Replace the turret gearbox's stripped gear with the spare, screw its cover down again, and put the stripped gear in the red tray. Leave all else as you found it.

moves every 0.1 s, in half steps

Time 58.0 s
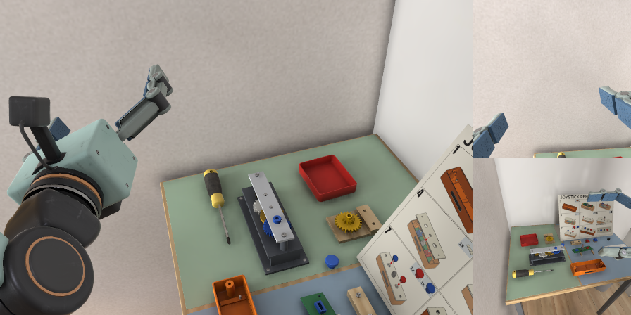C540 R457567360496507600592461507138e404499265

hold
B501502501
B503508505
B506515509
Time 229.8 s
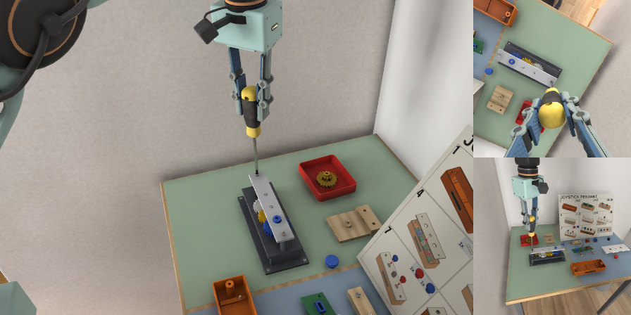C540 R501602405500600500422500563031e454524331

R499508504499608502500
R499508502501610503500
R499508502502610501500
R501508503502610501500
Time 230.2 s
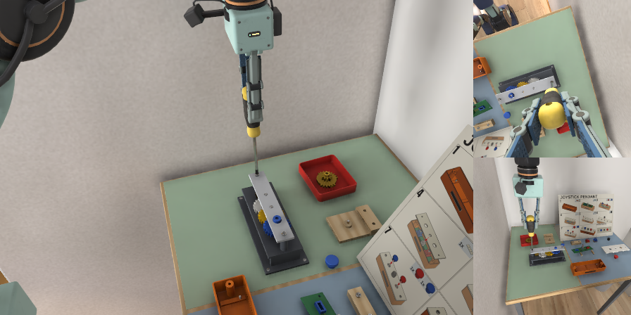C540 R501602406500600500492500600031e451523334

R501508504499608502500
R501508503499608502500
R499508502500608500500
R500508500502608501500
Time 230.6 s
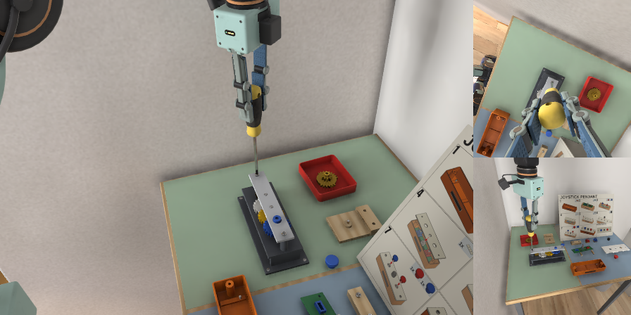C540 R501602406500600500566500575031e448523337

R499508502500600500500
R501508503499564502500
R499508502499524502500
hold
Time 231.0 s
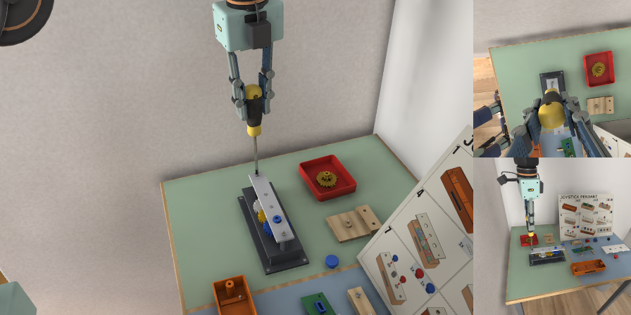C540 R502602406500600500593500536031e446523339

hold
R499500502
R499492502500494500500
R499490502502456501500
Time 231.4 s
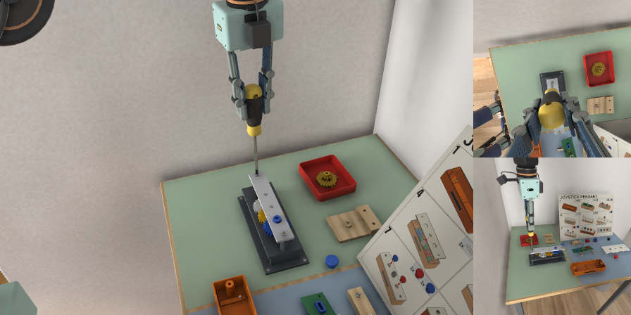C540 R501601406500600499593500537031e445523339

R497492501502414501500
R499498497500396500500
R498500499500394500500
R498498499500394500500e519500483
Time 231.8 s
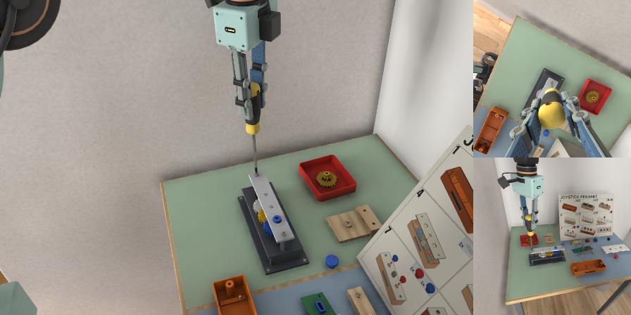C540 R501600406500600500546500589031e448523336

R499498497501394498500
R499500497500392500500
R499500497500394500500
R501500498500396500500
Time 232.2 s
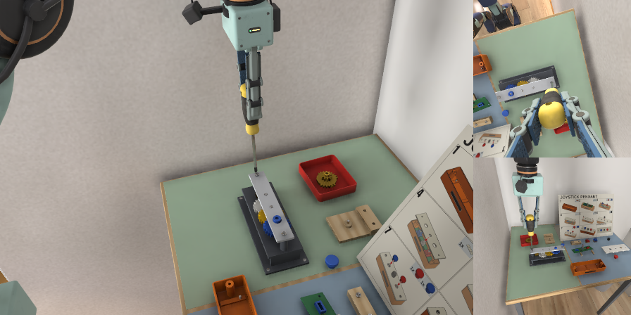C540 R501600406500600500467500594031e452523333

R501498498500394500500
R501498498500392500500
R501500498500392500500
R503500499501396498500
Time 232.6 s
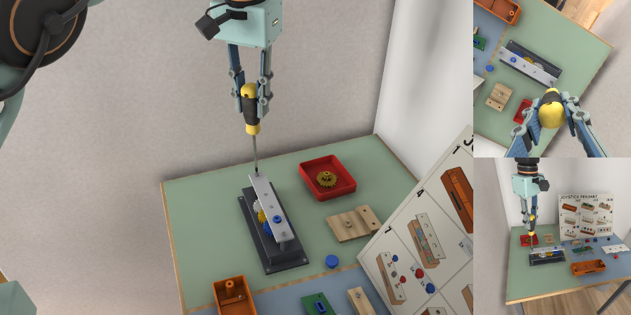C540 R501600405500600500409500541031e455524331

R503500499501396498500e520510486
R501500498500394500500
R503500499500392500500
R504500501500396500500
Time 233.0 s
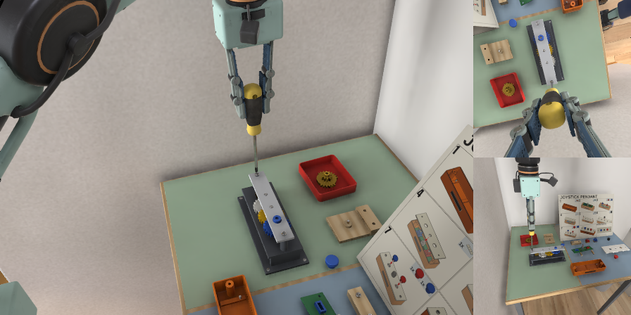C540 R501600405500600500404500472031e459526328

R502498501501394498500
R502500501501394498500
R502500501500392500500
R502500501500396500500
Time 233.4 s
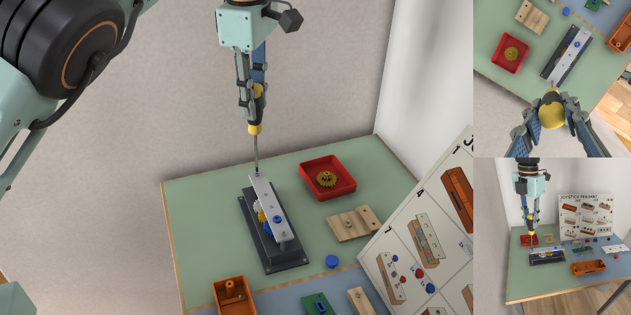C540 R502600405500600500463500407031e463528327

R502500501500396500500e522516491
R499498502501392498500
R501502503501402498500
R500510500500438500500
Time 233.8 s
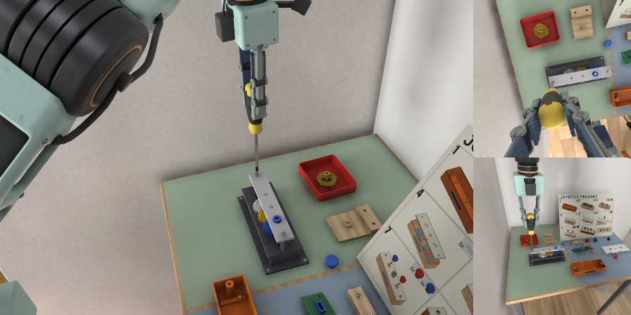C540 R502600406500600500539500408031e467531325

R500516500500486500500
R500512500500542500500
R500508500500586500500
R498506499499604502500
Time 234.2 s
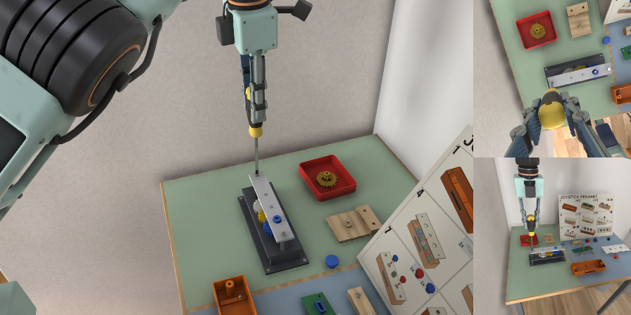C540 R502602405500600500517500401031e466531325

R498506499499606502500
R497508501500608500500e486490504
R497508501500608500500
R497508501501608503500
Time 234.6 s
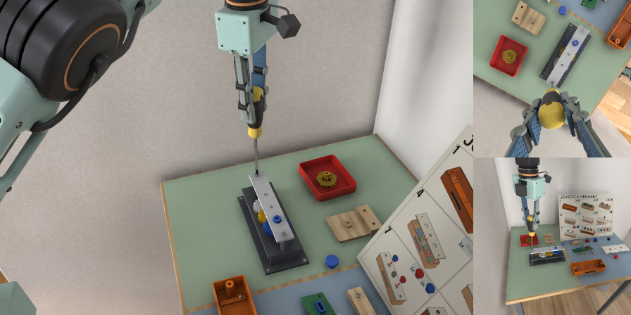C540 R502602405500600500449500414031e462528327

R497508501501608503500
R497508501500608500500
R497508503499608502500
R499508504499610502500
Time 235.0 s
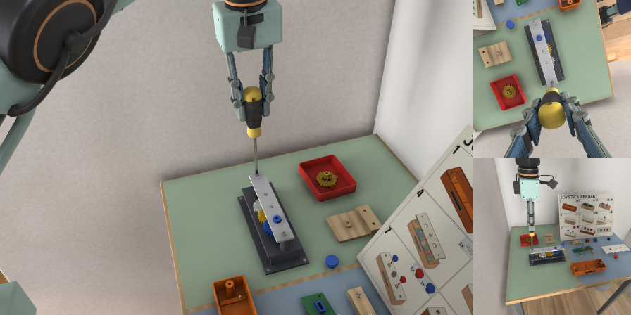C540 R501602405500600500401500487031e458525329

R497508501499608502500
R497508501500608500500
R497508503499610502500
R499508504499608502500
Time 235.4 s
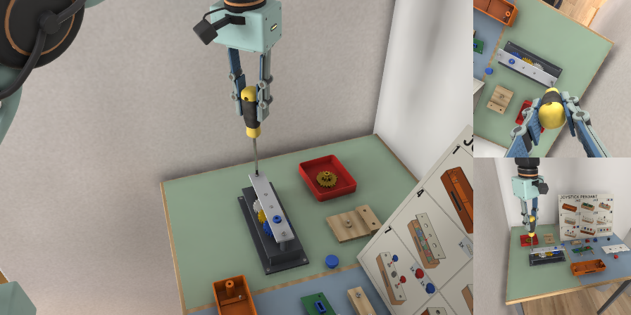C540 R501602405501600500416501554031e454524332

R499508504501610503500
R499508502502608501500
R501508504501608503500e491498507
R501508504501608503500e493500508
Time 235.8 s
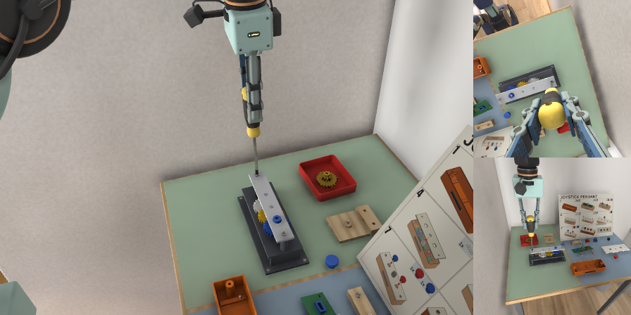C540 R501602406500600500492500600031e451523334

R499508502501608503500
R499508502502610501500
R499508502500608500500
R501508503499608502500
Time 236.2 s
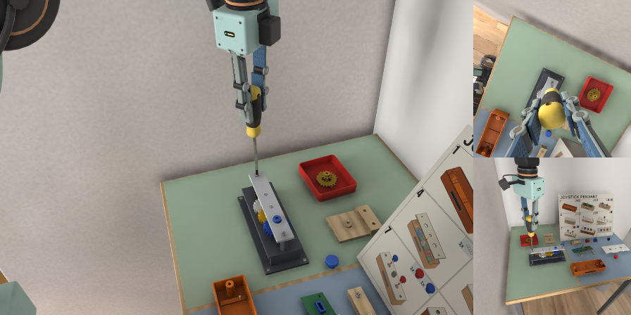C540 R501602406500600500558500581031e447522337

R501510503499602502500
R499508502500566500500
R499508502500524500500
hold
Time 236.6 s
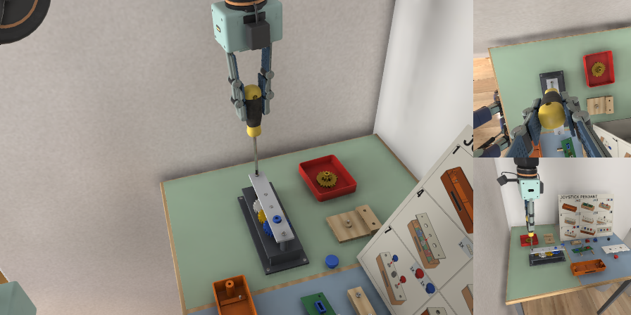C540 R501602406501600500593500536031e445522339

hold
R499500502
R499492502500494500500
R499490502500456500500
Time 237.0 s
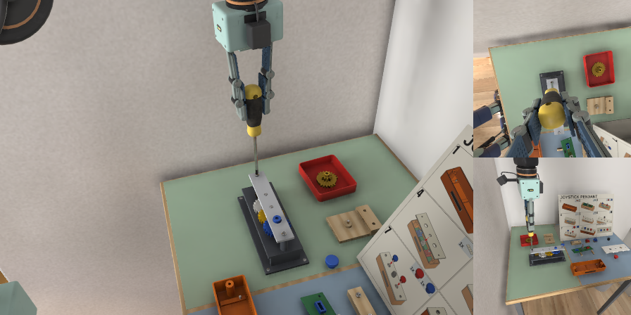C540 R501602406500600499593500536031e445522339

R497492501502416501500
R498498499502398501500
R499498497500394500500
R499498497500394500500
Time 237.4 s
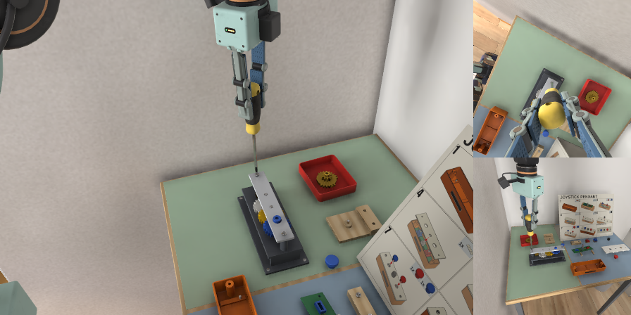C540 R501600406500600500545500589031e448522336

R498500499500394500500
R499500497500394500500
R501500498501396498500e519504483
R501500498501394498500
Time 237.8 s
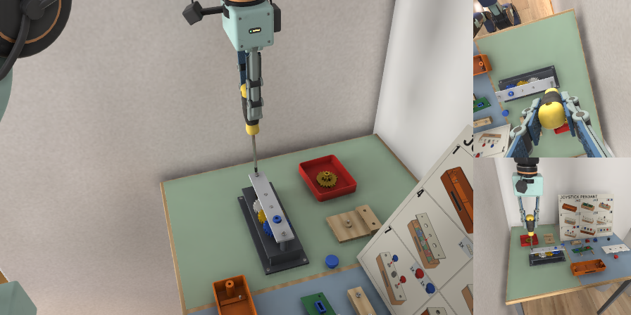C540 R501601406500600500467500594031e451523333

R501498498500394500500
R501498498500394500500
R501500498500396500500
R501500496500396500500
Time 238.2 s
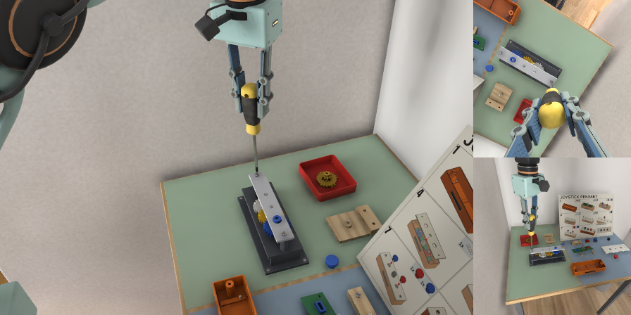C540 R501600405500600500409500542031e455524331

R503500499501394498500
R503500499501394498500
R503500499500394500500
R502500501500392500500
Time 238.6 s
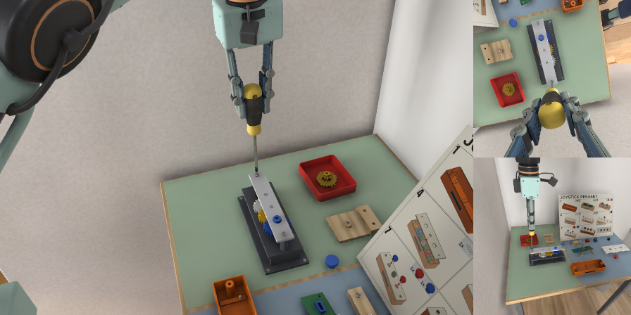C540 R501600405500600500407500463031e458526328

R502500501501394498500e523512489
R502498501501394498500
R502500501500394500500
R501500503500396500500
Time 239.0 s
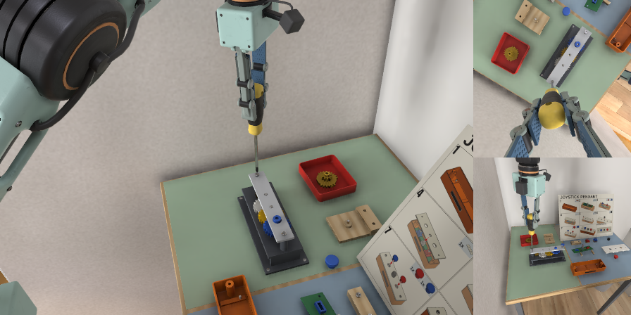C540 R502600405500600500463500407031e463529326

R501500503501394498500
R502498501501392498500
R499502502500402500500
R499510502500440500500
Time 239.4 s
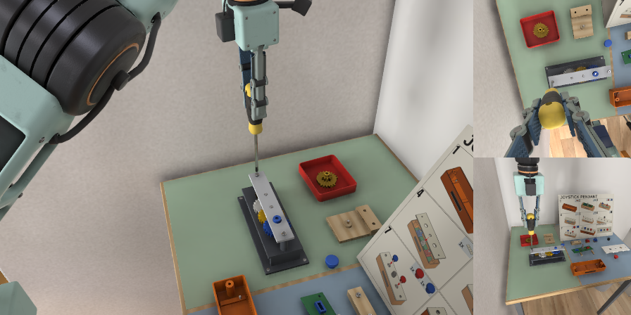C540 R502600406500600500532500405031e466531325

R500516500500486500500
R501512498500542500500
R500508500500586500500e491492501
R498506499500604500500
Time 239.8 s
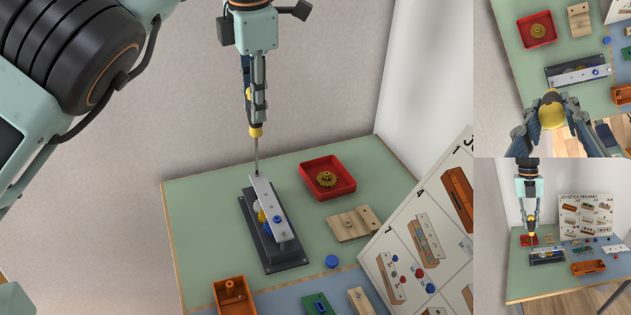C540 R502602405500600500517500402031e466531326

R498506499500608500500
R498506499499608502500
R497508501499610502500
R497508501500610500500
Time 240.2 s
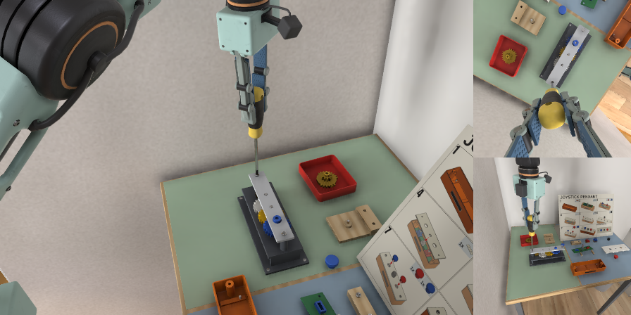C540 R502602405500600500440500420031e462528327

R497508501500606500500
R497508501501608503500
R497508501501608503500
R497508503500608500500e487494508
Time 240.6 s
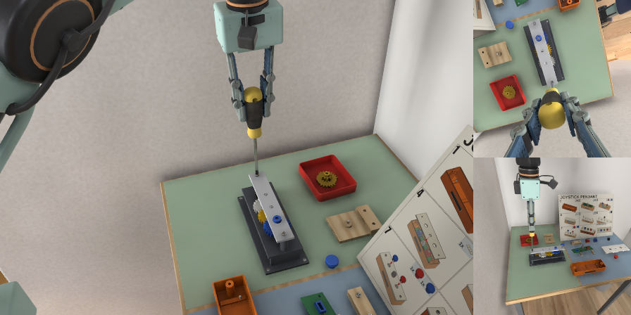C540 R501602405500600500401500488031e457525329

R497508503499608502500e488496511
R499508504499608502500e485494512
R499508504501606503500
R499508504499608502500
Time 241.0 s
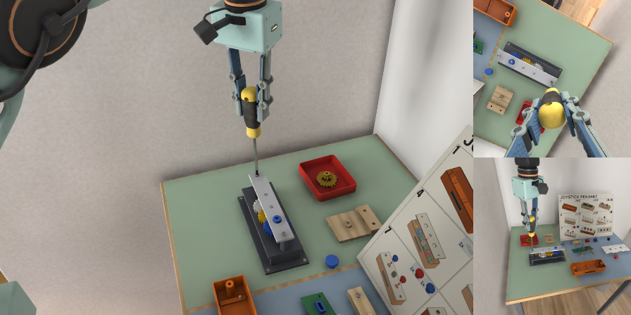C540 R501602405500600500422500563031e454524331

R499508504499608502500
R499508504502610501500
R499508502502608501500
R501508504501608503500
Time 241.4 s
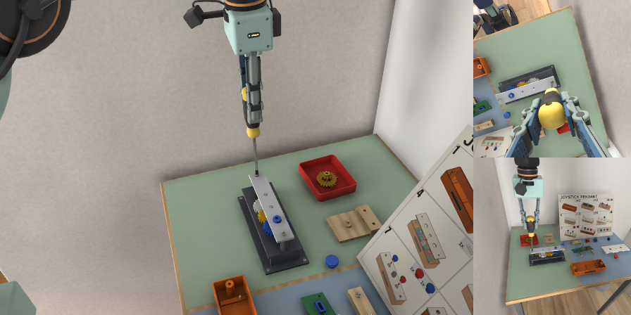C540 R501602406500600500491500600031e450523334

R501508504499610502500
R499508504500608500500
R499508502500608500500
R502508501502608501500
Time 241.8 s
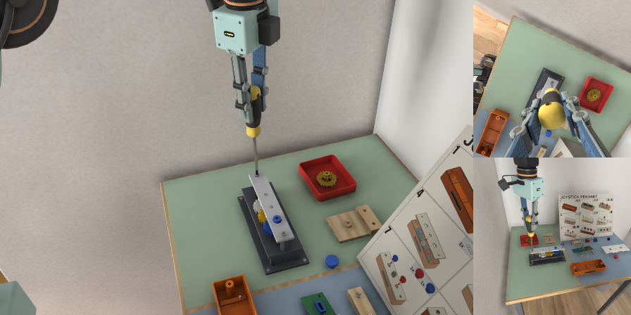C540 R501602406500600500566500575031e447522338

R502508501501602503500
R499508502500564500500
hold
R499508502500506500500
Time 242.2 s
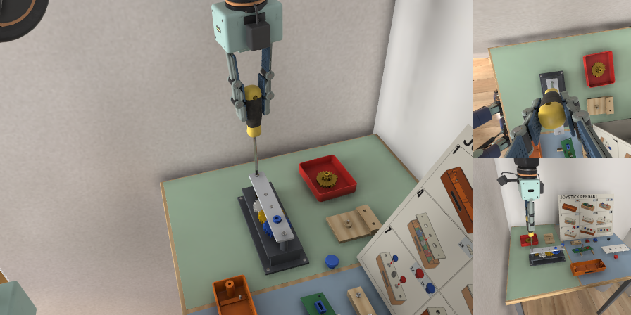C540 R501602406501600500593499536031e445522339

hold
hold
R499500502
R499492504500492500500
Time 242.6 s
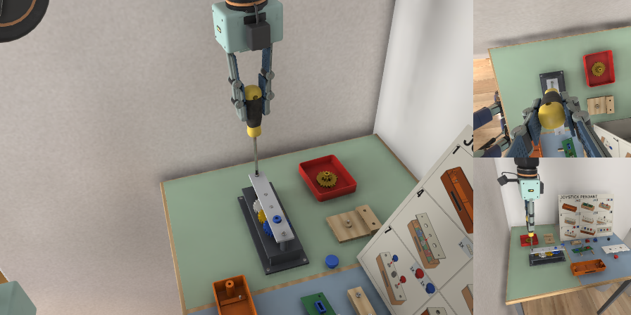C540 R501602406500600500594500535031e445522339

R499490504500456500500
R497492501500416500500
R499498497500398500500
R499500497500394500500e521502482
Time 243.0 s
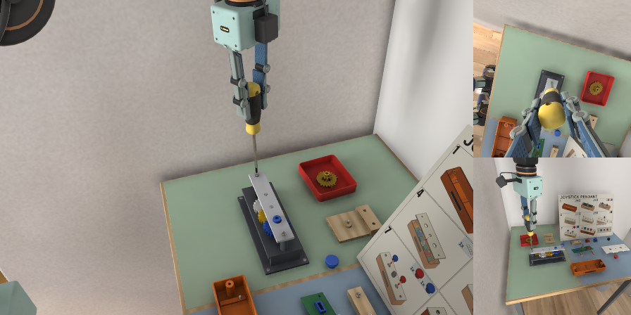C540 R501601406500600500563500578031e447522338

R498498499500392500500
R499498497500394500500
R499500497500396500500
R499500497500394500500
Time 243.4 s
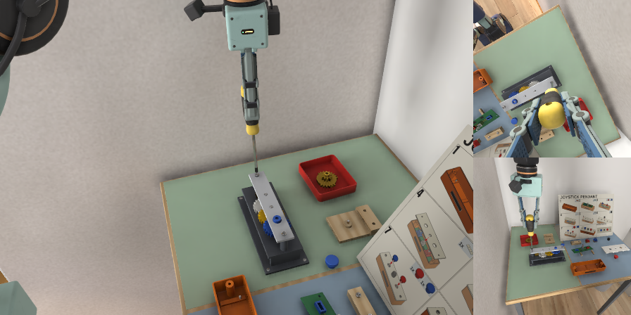C540 R501601406500600500487500599031e450522334

R501500498500392500500
R501500498500394500500
R501500498500394500500
R501500498500394500500
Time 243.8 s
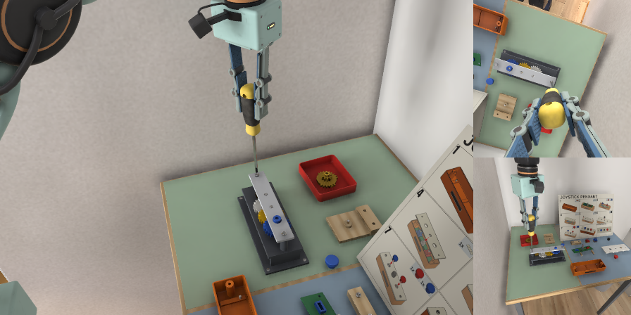C540 R501601406500600500420500559031e454523332

R503500497500392500500
R503498499500394500500
R503498499501394498500
R503500499501394498500
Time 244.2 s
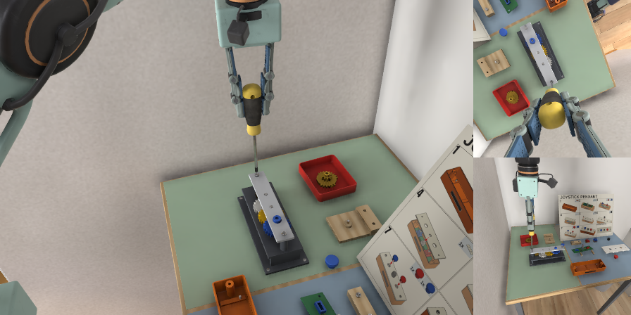C540 R501601405500600500402500482031e457525329

R502500501500396500500e524514487
R504500501500396500500
R504500501500392500500
R502500501501394498500
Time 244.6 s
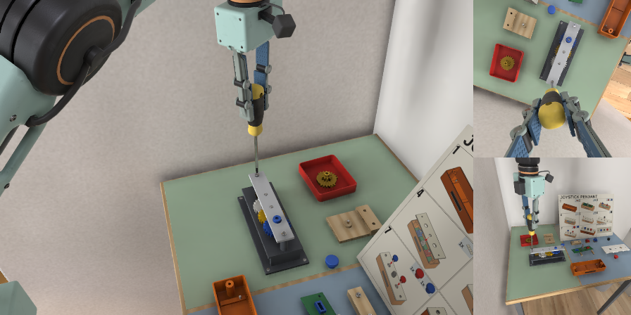C540 R502601405500600500436500423031e462528327

R502498501501394498500
R499500502500394500500
R501500503500394500500
R501502503500402500500
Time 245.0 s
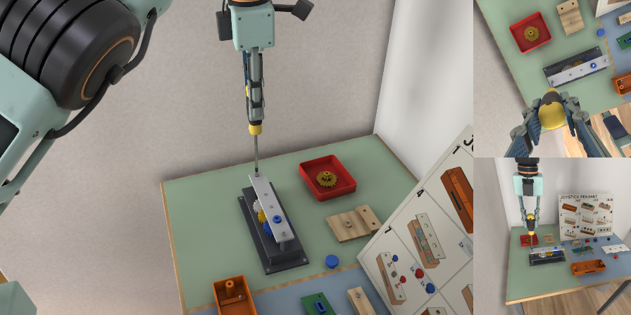C540 R502601406500600500523500403031e465531326

R499508502500440500500
R500516500500486500500
R499514497500542500500
R499508497500586500500e492490499
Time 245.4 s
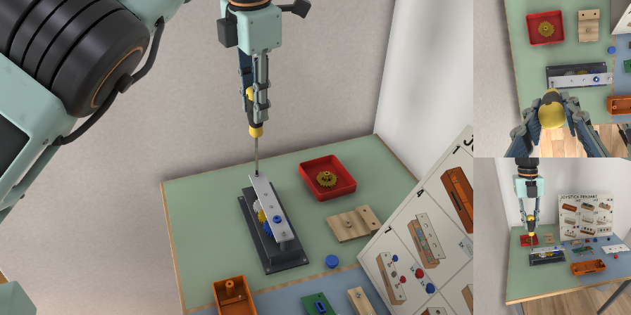C540 R502602406500600500535500406031e466531326

R498506499500606500500e489490502
R498506499499612502500
R498506499499612502500
R497506501499610502500
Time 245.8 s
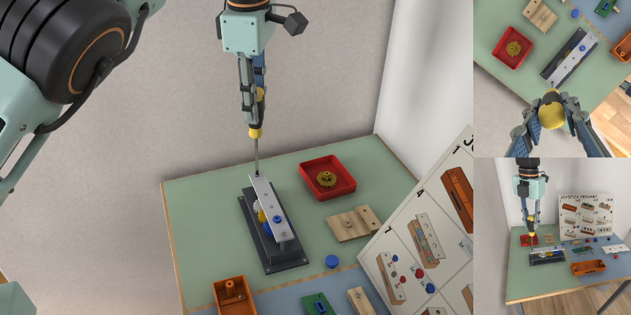C540 R502602405500600500457500410031e463528327

R497506501500612500500
R495506502500610500500
R497508503502610501500
R497508503501612503500
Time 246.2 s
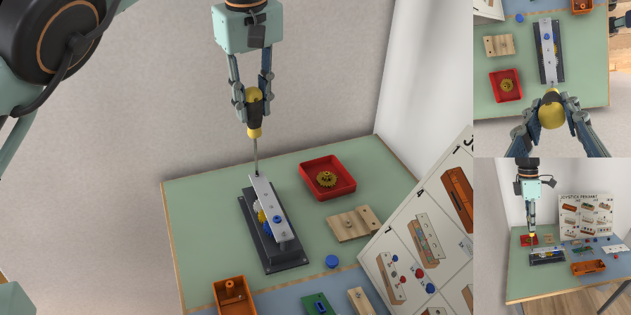C540 R501602405500600500404500471031e458525329

R499508502501612503500
R499508504499610502500
R499508504499610502500
R499508504499606502500
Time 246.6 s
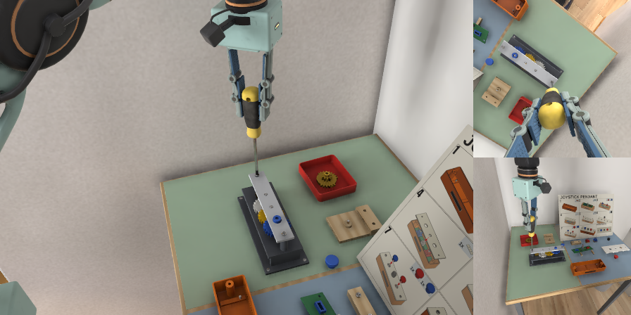C540 R501602406500600499414500550031e454524332

R499508502502568501500
hold
hold
hold
R499500502
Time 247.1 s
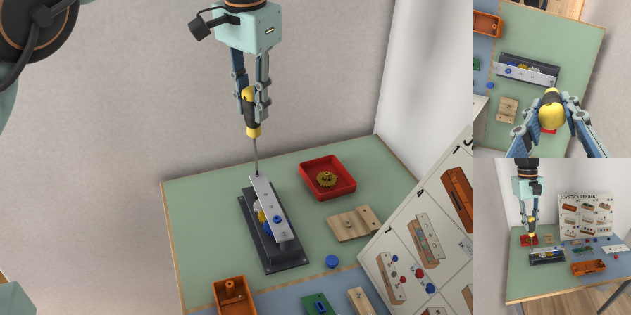C540 R501602406501600500431500572031e453523333

R500492500
R500484500499502502500
R499478496502496501500
R503468484502476501500
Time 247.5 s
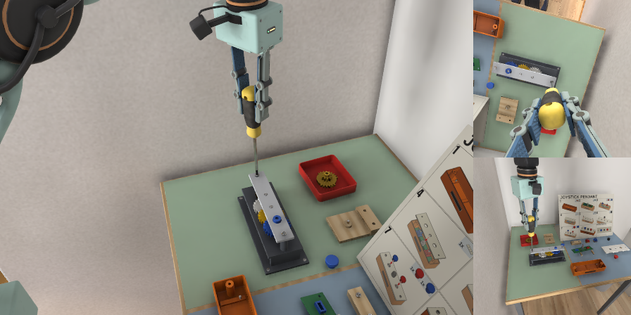C540 R501601406500600500430500571031e452523332

R506468470500454500500e509490474
R514486460498428499500
R518492449500408500500
R519492441500398500500
